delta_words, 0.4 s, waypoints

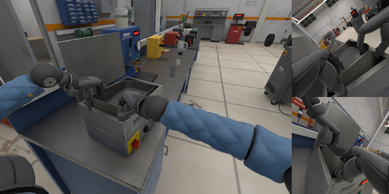R -89 337 429, -39 87 31, -28 -43 86, 12, tips 17 32 123, 25 64 124, 6 58 125, -13 57 121. L -192 314 482, 14 96 22, -51 27 -82, 53, tips 10 12 121, 25 -59 125, 6 -56 126, -13 -55 121. Head 36 32. Camera 566, 0 53 85, 100 0 0

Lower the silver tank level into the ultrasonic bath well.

R right 1 up 4 tipaway 1 close 12t505533485i500485495m500488493r500496499 L left 3 down 22 near 6 tipaway 0 close 1t500500500i500501500m500501500r500500501 E500500
